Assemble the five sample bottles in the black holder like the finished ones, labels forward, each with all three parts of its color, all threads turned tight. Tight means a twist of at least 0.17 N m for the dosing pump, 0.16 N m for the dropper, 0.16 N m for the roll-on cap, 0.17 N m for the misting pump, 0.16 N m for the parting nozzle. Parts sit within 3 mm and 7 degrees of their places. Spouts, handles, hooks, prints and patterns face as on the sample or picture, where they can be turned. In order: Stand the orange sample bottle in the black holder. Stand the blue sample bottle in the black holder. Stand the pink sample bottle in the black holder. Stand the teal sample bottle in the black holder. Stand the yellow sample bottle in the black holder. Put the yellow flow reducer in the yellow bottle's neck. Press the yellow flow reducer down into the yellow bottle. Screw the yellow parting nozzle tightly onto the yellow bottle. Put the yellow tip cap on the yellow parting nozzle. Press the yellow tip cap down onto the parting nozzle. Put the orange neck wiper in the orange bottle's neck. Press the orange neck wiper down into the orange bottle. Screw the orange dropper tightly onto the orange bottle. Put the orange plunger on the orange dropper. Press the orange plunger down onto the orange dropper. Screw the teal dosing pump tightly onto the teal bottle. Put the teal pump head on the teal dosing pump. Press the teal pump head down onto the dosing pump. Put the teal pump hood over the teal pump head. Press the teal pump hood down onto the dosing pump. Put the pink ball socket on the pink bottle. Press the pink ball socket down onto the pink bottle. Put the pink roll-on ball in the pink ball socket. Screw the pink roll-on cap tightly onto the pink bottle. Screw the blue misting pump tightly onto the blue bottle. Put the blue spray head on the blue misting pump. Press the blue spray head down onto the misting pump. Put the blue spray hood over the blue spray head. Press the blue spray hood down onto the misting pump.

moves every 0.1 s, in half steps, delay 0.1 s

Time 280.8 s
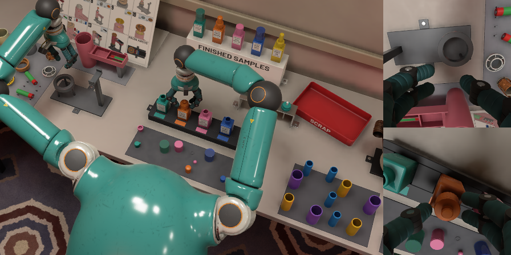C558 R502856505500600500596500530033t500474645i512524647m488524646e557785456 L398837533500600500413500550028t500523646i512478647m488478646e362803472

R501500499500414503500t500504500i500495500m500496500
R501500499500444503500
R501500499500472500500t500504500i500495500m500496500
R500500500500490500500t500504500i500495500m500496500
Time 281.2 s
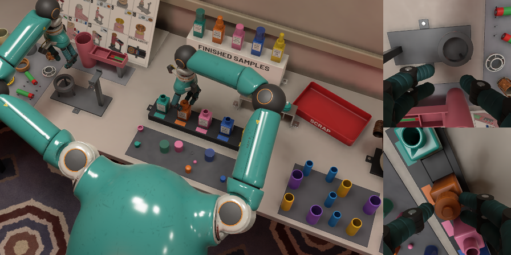C558 R502856504500600500565500576026t500477645i512520647m488521646e560789458 L398837533500600500413500550028t500523646i512478647m488478646e362803472

R499500499500498500500t500499500i500499500m500496500
R500500500t500499500m500496500
Rm500496500
Rm500496500
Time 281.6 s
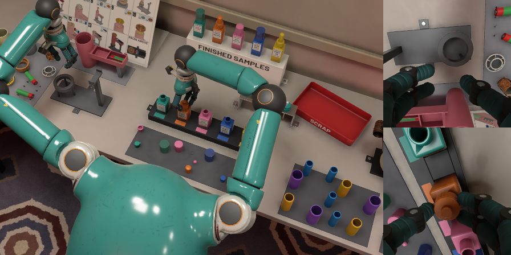C558 R502856504500600500564500577024t500477646i512519647m488516646e560789458 L398837533500600500413500550028t500523646i512478647m488478646e362803472

R500500500500508500500m500496500
R500500500500520500500t500508498i500494498m500495499
R499502501500544500500t500519493i500485495m500488495e491484495
R497502500499568499500t500523490i500482493m500485493
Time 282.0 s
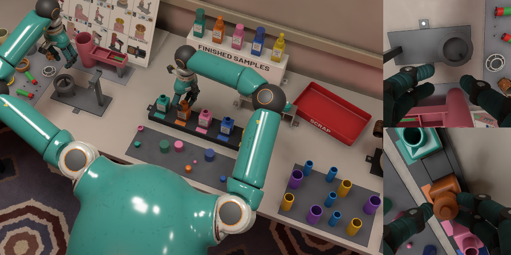C558 R502856505500600500576500565020t500479645i512518646m488514647e559788457 L398837533499600500413500550028t500523646i512478647m488478646e362803472

R497500500499582499500t500521491m500484493
R499500501499586499500t500521491i500482493m500484493
R499500501500570500500t500523490i500480492m500482492
R500500503500546500500t500526488i500478491m500480491
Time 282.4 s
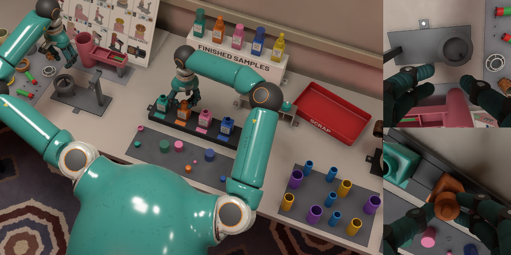C558 R502856504500600500600500510018t500480645i512517646m488513646e557785456 L398837533499600500413500550028t500523646i512478647m488478646e362803472

R500500503500524500500t500528486i500476490m500478490
R500500503500510500500t500529485i500475489
hold
hold
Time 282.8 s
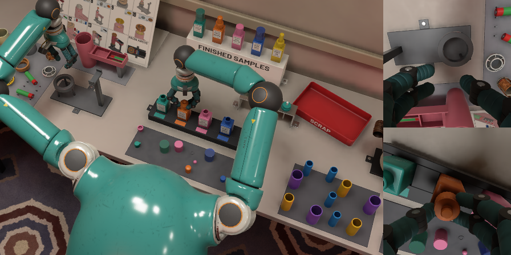C558 R502856504500600499600500503018t500480645i512517646m488513646e556784456 L398837533500600500413500550028t500523646i512478647m488478646e362803472

R500498503t500520492i500483494m500485494
R500496503t500505499i500496499m500496499
Rt500499500i500501500m500501500
Rt500498500i500502500m500502500
Rt500497500i500503500m500504500
Rt500495500i500505500m500507500
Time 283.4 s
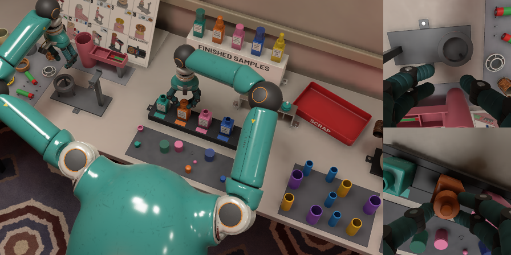C558 R502856505500600500600500502024t500477645i512521647m488516646e556784456 L398837533500600500413500550028t500523646i512478647m488478646e362803472

R500492500t500495500i500505500m500509500
R500480500t500497500e496486493
R501466499500496500500t500500501e497482489
R501458493500488500500t500504501i500497500m500499501e505490491
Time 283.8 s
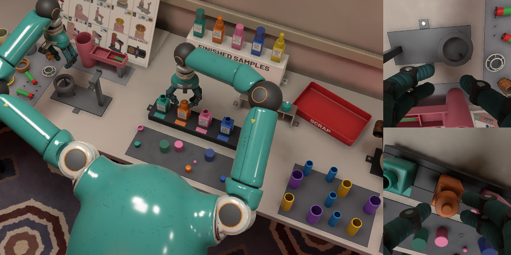C558 R502851504500600500600500504034t500474646i512525647m488524646e556782455 L398837533500600500413500550028t500523646i512478647m488478646e362803472

R504462479500464500500t500506498i500494498m500495499e525506497
R508472463500440500500t500503500i500497500m500498501e540514496
R513488440500416500500t500501500e549512489
R513498422500400500500m500501501e553508482
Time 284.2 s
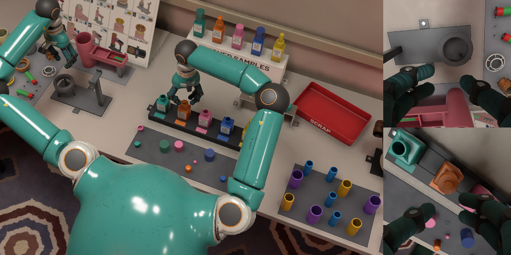C558 R503846497500600500590500544027t500477645i512521646m488521647e563783453 L398837533500600500413500550028t500523646i512478647m488478646e362803472

R512508409501392501500e552510480
R513518405500390503500e552514480
R512532403499390501500
R510544405499392501500
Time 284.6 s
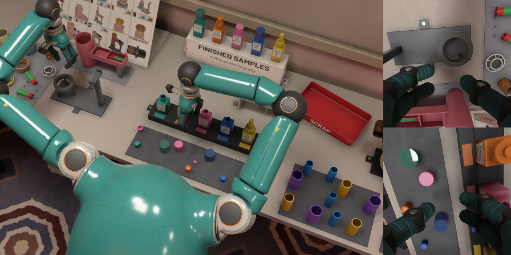C558 R506850476500600500530500596027t500477646i512522647m488522647e575786449 L398837533500600500413500550028t500523646i512478647m488478646e362803472

R510556408499392501500e532536498
R508562414500392500500e526534502
R507562429500402500500
R503558448499418501500
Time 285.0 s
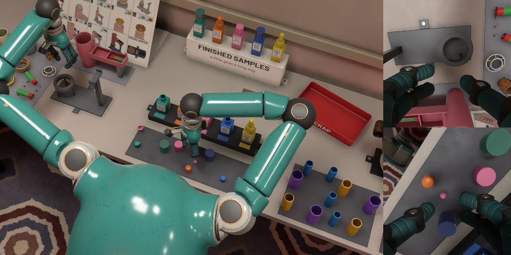C558 R507864457500600501447500585027t500477646i512522647m488522647e581794449 L398837533500600500413500550028t500523646i512478647m488478646e362803472

R502542469497448500500
R501524484499472501500
R500510494
R499502499500498500500
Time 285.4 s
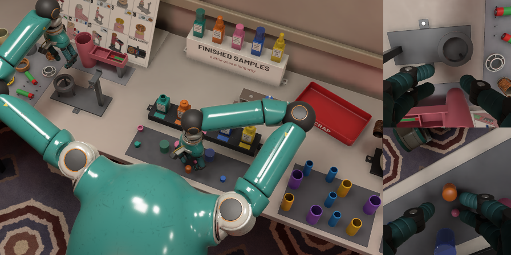C558 R507869454499600500431500573027t500477646i512522647m488522647e581800451 L398837533500600500413500550028t500523646i512478647m488478646e362803472

hold
hold
R500500503
R499504504
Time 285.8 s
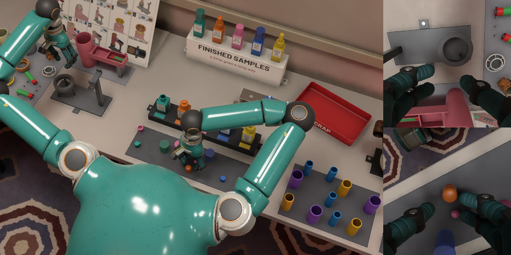C558 R507869454500600500432500573027t500477646i512522647m488522647e581799451 L398837533500600500413500550028t500523646i512478647m488478646e362803472

R496514504
R497524503
R499526501
R500524500t500505500i500495500m500494500
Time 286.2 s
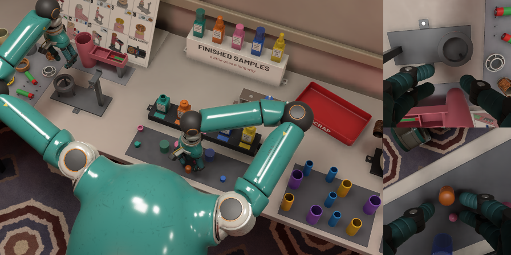C558 R507873455500600500432500573027t500477646i512522647m488522647e580802453 L398837533499600500413500550028t500523646i512478647m488478646e362803472

R500516500
R500510500t500505500i500495500
Rt500503499i500498499m500497499
Rt500504499i500497499m500496499
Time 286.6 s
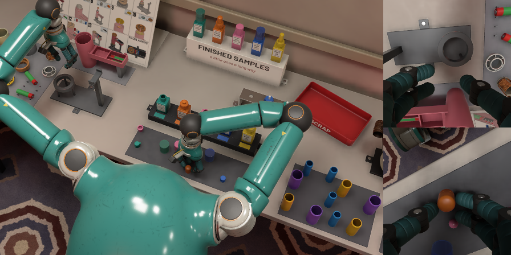C558 R507876455500600500432500573017t500483645i512517647m488516647e580804454 L398837533500600500413500550028t500523646i512478647m488478646e362803472

Rt500501500i500498500m500499500
Rt500502500m500498500
Rt500502499i500498499m500498499
Rt500503499i500497499m500497499
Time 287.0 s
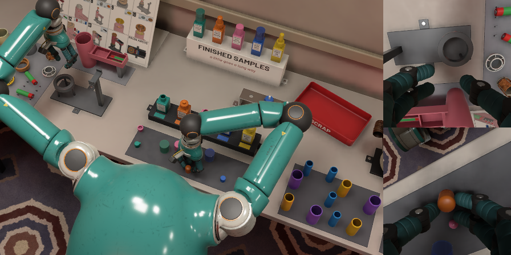C558 R507876455500600500432500573013t500484645i512516646m488513646e580804454 L398837533500600500413500550028t500523646i512478647m488478646e362803472

R500498500t500502499i500498499m500498499
R500492500i500497500
R500484500500498500500i500497499e501480493
R500464503500494500500t500502500e500472489
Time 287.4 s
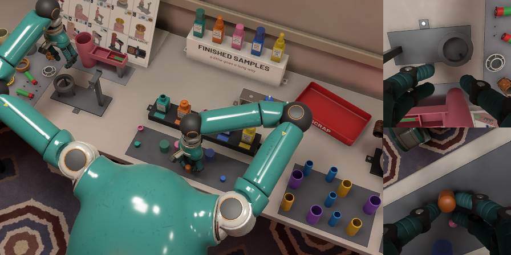C558 R507873455500600500431500572012t500485645i512516647m488512646e580802453 L398837533499600500413500550028t500523646i512478647m488478646e362803472

R499444510500486500500
R496432527500460500500
R493428548499432501500t500501499i500498499
R489432572499414501500i500498500m500501501
